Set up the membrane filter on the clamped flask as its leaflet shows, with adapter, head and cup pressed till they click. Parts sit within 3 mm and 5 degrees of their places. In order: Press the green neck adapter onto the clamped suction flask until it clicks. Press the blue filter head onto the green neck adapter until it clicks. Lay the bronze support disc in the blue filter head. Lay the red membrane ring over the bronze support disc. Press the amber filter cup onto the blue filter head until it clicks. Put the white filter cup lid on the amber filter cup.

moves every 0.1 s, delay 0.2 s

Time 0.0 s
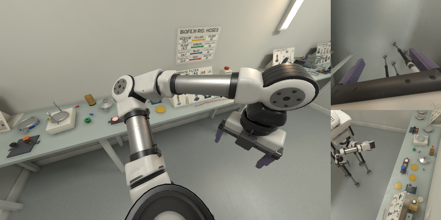C542 R554584291508600500571494430110e470550327

hold
B503502504
B510508513
B520517525
B529525537
B537532548
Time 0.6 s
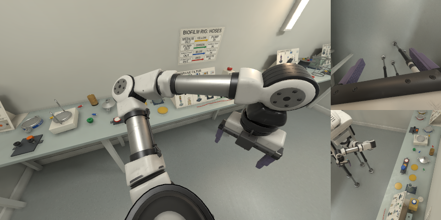C542 R554584292508600500571494430110e472551326

B542537555
B545540560
B546541561
B546540560
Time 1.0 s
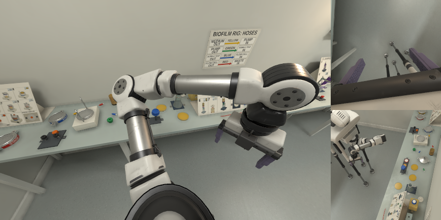C542 R554584291508600500571494430110e475550324

B543538556
B537533549
B530526540
B522518529
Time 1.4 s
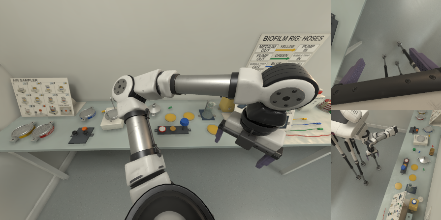C542 R554584291509600500571494430110e474550324

B512510516
hold
hold
hold
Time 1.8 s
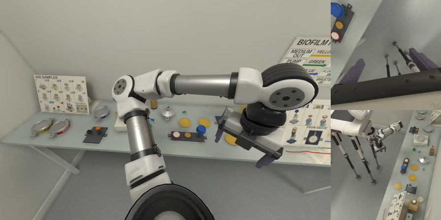C542 R554584291509600500571494430110e471550326

hold
hold
hold
hold
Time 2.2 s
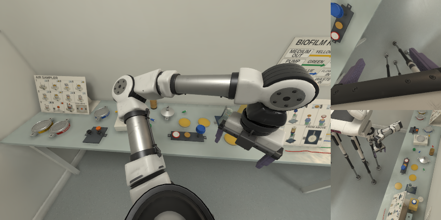C542 R554584291508600500571494430110e470550326

R492506508501498500500
R483512517501496501500
R474517526502494501500e460505483
R468521533504492501460e453505476
R464523536505490502460e453510475
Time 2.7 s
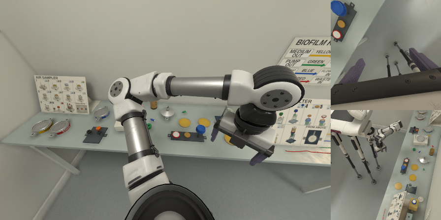C542 R550586295508600501573495432110e466553326

R463524537506488502460e455503469
R463524538506487502461e459501467
R462523537507486502500
R463523538508485501500
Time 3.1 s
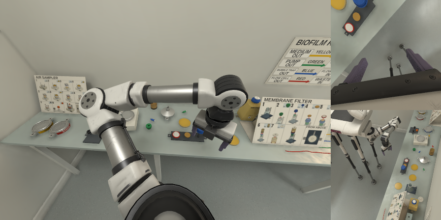C542 R536596309505599508582501443089e446555314

R463523538508485501500
R463523538508485500500
R463522538509485500500
R463523538509484500500
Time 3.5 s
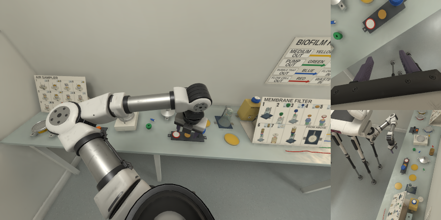C542 R520606325501598519592507462064e432560302

R463523537509484499500
R464523537509485498500
R464523538509486498500
R464524537509486498500
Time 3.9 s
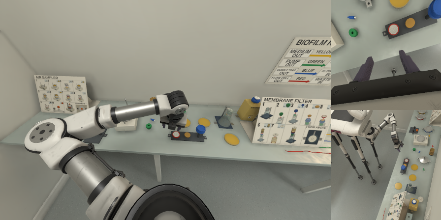C542 R504616341496595530598509485064e423566292

R464525537509487498500
R464525537509488498500
R465526536508489498500
R466528535507490497500
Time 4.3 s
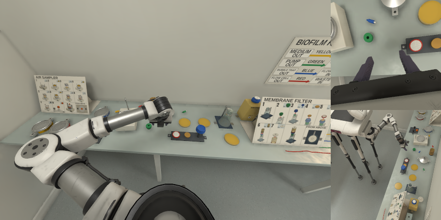C542 R489626357492591541600506506064e418574285

R467529534506492497500
R471530530505494499500
R477530525
R486526516501499500500
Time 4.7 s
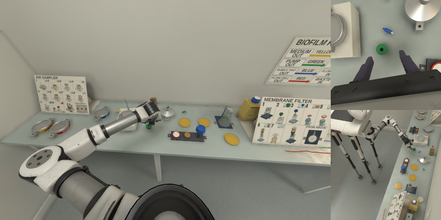C542 R474638372489587548598501521064e417584281

R494519508
R499509503
hold
R500500500
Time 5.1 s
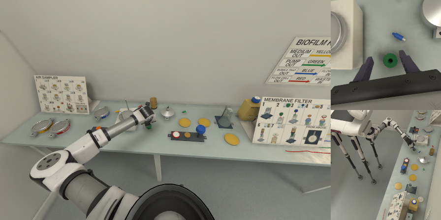C542 R467649379487586550597500524064e418590281

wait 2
R504504498
R507509497500501499500
R506510497
R502509498
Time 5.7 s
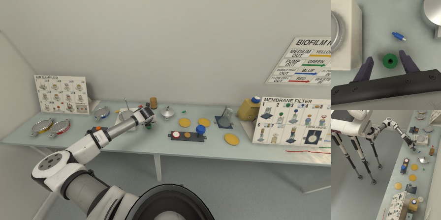C542 R467650379487586550597500524064e418591282

R500509499
R500510500
R500508500
R500505500
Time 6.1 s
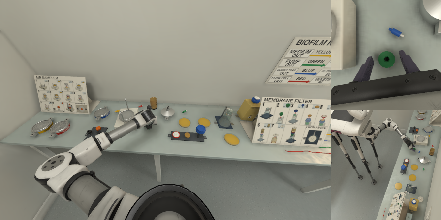C542 R469654378489586550597500523064e418594281

R500503500
hold
hold
R500500500500500500460
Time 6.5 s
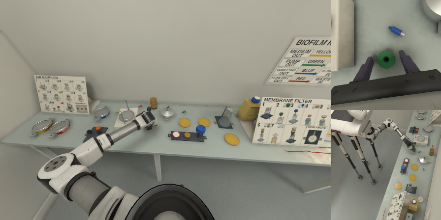C542 R469657378489586550597500523064e418595281

R500500500500500500460
R500500500500500500460
hold
R500500500500500500460
R500500500500500500460
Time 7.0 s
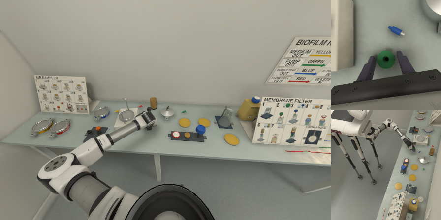C542 R469657378489586550597500523045e418595281

hold
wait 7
R503489500500501500500
R510478500500502500500
R526472500499505500500
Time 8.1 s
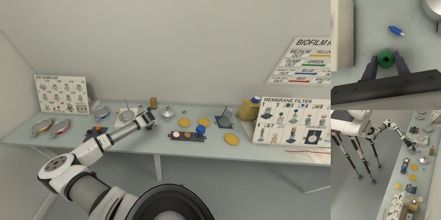C542 R469657378489586550597499523040e418595281

R541472500499507500500
R550475499499509500500
R553479499499510500500
R554482499498511500500
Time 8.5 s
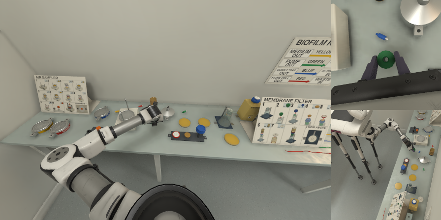C542 R482645378493586550599500515040e420590287

R555484499498512500500
R555485499499512500500
R555485498499513499500
R556486498499513499500
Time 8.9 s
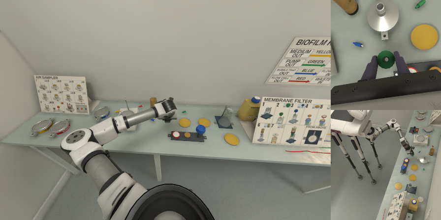C542 R505638378500588548600501498039e428586300

R556486499500514499500
R556486499500514500500
R555486499500514499500
R556487499501513499500
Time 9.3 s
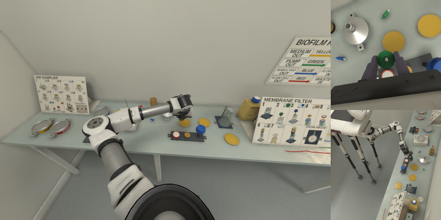C542 R529632377510588546598500478039e439583313

R556488499501513499500
R556488499501513499500
R555487499501512499500
R555487499502511499500
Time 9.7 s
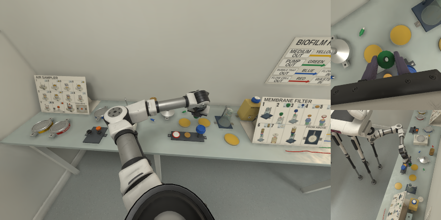C542 R553626376520588544591499460039e453580324

R556488499502511499500
R556489500501509499500
R554489501501508499500
R550490502501506499500
